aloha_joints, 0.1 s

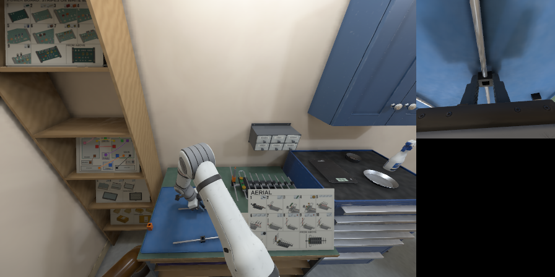R joints -31 55 99 -34 46 -32, 531 175 822, 0 -46 -89, 100 1 0, 23. Torso joints 564. Base. Camera 14 149 1619, 86 -2 -51, -2 -100 0
[-0.535, 0.954, 1.728, -0.585, 0.810, -0.562, 0.21, 0.564, 0.000, 0.000, 0.000]

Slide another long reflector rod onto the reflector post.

[-0.530, 0.899, 1.743, -0.563, 0.843, -0.589, 0.00, 0.564, 0.000, 0.000, 0.000]
